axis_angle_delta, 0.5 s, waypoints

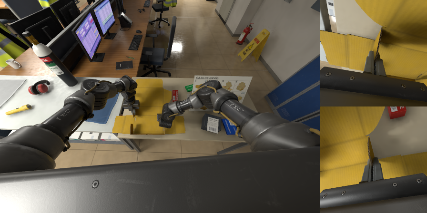R 526 -70 57, 65 -5 -76, -8 -100 0, 2. L 553 169 62, -20 2 -98, -9 -100 0, 2. Base. Head -4 57. Camera 120 -5 813, 54 -4 -84, -8 -100 0

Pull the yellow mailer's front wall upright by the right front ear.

right position: 0.0 0.0 0.0; rotation: -0.15 -0.98 -0.11 0.5; gripper: 2.9
left position: 0.0 0.0 0.0; rotation: 0.99 0.08 0.11 0.1; gripper: 0.0
base: 0.0 0.0 0.0
